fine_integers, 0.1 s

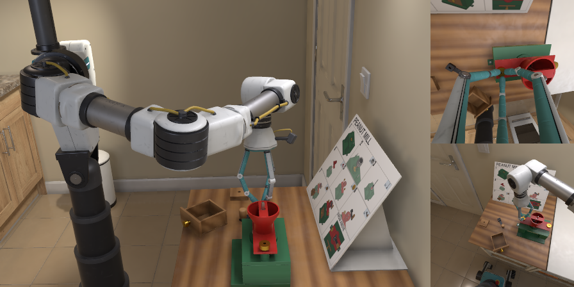R 516 -153 140, -1 -17 -98, -58 -80 15, 11, tips 0 -12 199, 10 6 200, -10 6 199. Camera 430 -1231 779, -2 92 -40, 100 0 -6
51589,-15308,14048,28301,-9063,617,1056,0,-1161,19923,1027,577,19962,-998,601,19916

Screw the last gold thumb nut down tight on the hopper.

51614,-15299,14048,29688,-521,-111,1042,0,-1166,19920,1034,567,19951,-1012,598,19911
